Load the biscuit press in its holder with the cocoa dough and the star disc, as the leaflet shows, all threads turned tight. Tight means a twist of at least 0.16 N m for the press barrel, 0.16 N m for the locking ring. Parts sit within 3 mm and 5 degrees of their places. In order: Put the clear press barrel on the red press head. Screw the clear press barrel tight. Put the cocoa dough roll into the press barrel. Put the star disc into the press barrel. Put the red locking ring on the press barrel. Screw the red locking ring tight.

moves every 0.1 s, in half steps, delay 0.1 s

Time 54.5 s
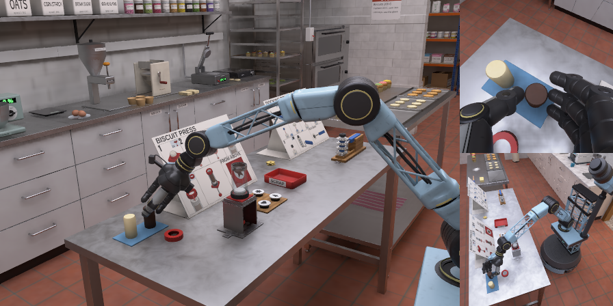C518 R433646573436577508513500599035t500470676i530527678m500528678r470527678e583556537

Ri500499500m500499500r500499500
Rt500503499
hold
Rt500504499i500499499m500498499r500499499
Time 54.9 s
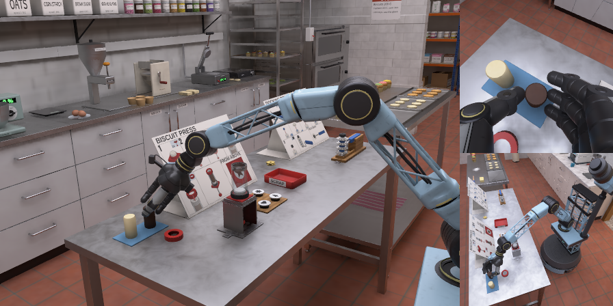C518 R433646573436577509513500599034t500470676i530525678m500528678r470526678e583556537

Rm500497499
Ri500499500
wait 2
R502478501
R502452501
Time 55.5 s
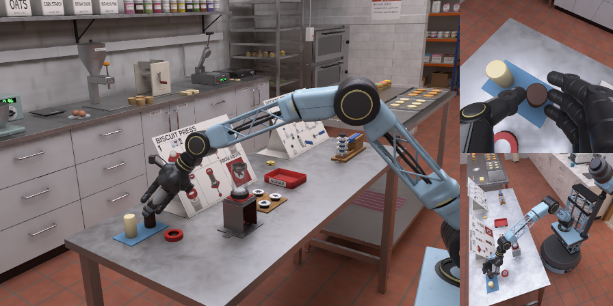C518 R433645573436577508513500599033t500472676i530525678m500528678r470525677e583556537

R507422499
R514408498
R533400497500502500500
R551406497500504500500
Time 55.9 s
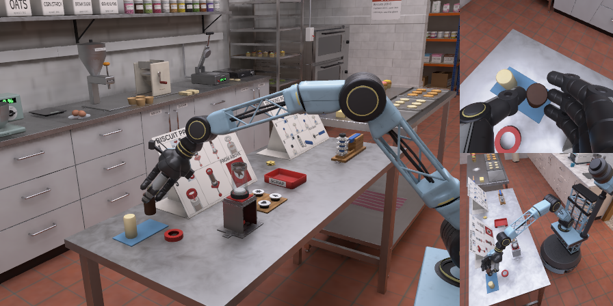C518 R437626573436576509514500599032t500472675i530525678m500528678r470525677e590551534

R569414498500504500500
R581426497501504498500
R590438497501504498500
R594444497
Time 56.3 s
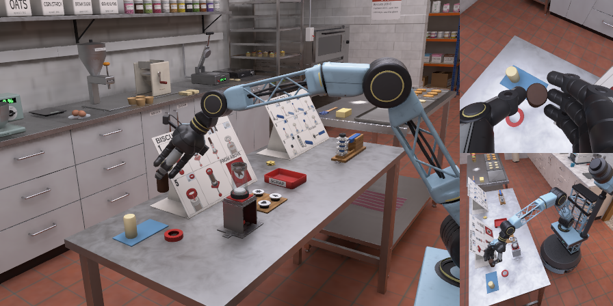C518 R451611572436576511517500599032t500472675i530525678m500528678r470525677e607540530

R600450498499504497500
R601454496499504497500
R599454495501504498500
R602454499501504498500
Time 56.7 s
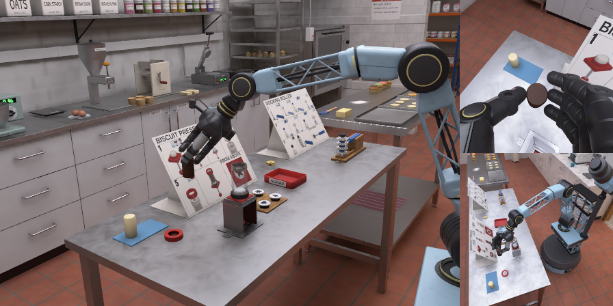C518 R472600571436576513519500598032t500472675i530525678m500528678r470525677e628532525

R603456497499504497500
R601458496
R594462497499502497500
R583470496
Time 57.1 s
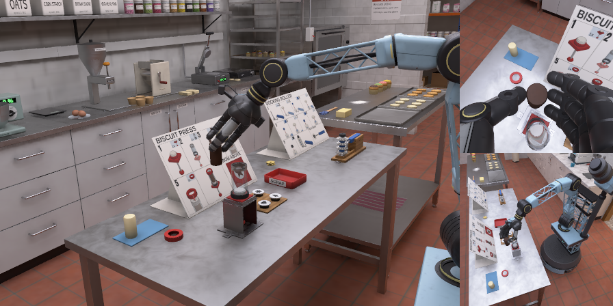C518 R496590571437576514522500598032t500472675i530525678m500528678r470525677e649528522

R558486496501502498500
R534502500
R515508501
R506504501
